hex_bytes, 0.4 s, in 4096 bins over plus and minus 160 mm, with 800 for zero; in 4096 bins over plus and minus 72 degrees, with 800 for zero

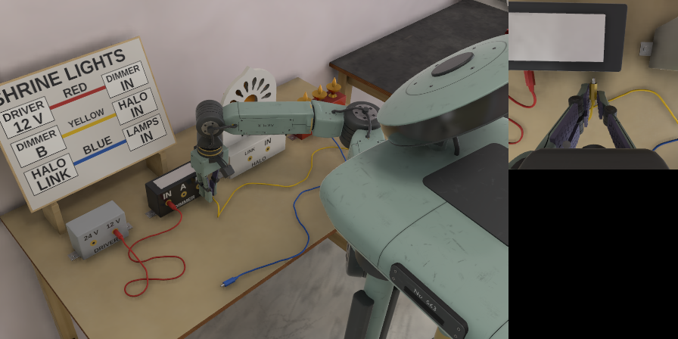R -117 986 1100, -6 100 7, 75 0 67, 12. Base. Camera 1040, 0 64 77, 100 0 0

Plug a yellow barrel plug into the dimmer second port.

89480380E8027F97F4FFF800800800
